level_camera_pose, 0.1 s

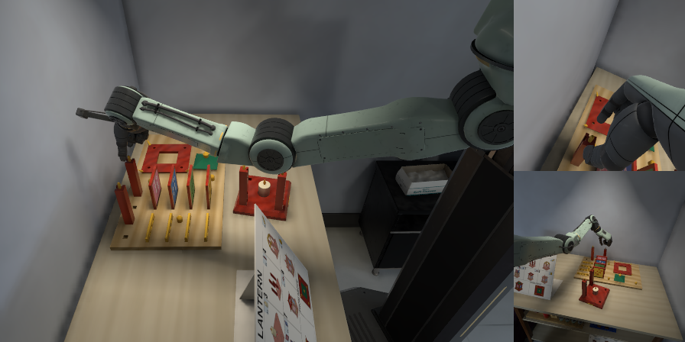R -351 641 816, -25 97 0, 2 0 100, 26, tips 20 25 149, 19 88 150, 8 52 89, -14 49 80. Base. Camera 846, 2 66 75, 100 -3 0
R412660454475597500502500600026t500500500i500500500m500500500r500500500 B500500500

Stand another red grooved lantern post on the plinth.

R412663454475597500502500600024t500502500i500498500
